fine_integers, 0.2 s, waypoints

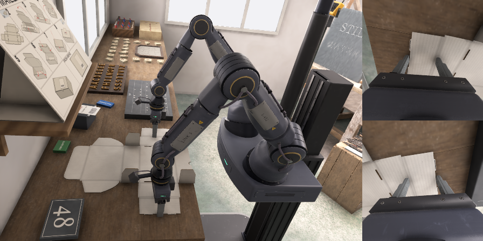R 450 -224 864, -1 5 -100, -10 -99 -5, 72. L 448 221 864, -1 -4 -100, 11 -99 4, 71. Base. Camera 523 842 1584, -15 -84 -52, -99 10 12
44968,-22370,86420,-30915,1524,199,7180,44795,22104,86404,30938,1707,-241,7093,0,0,0

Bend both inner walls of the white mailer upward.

45010,-21913,86542,-30599,1403,1663,7044,44852,21566,86424,30562,1569,-1587,6946,4,-1,-4
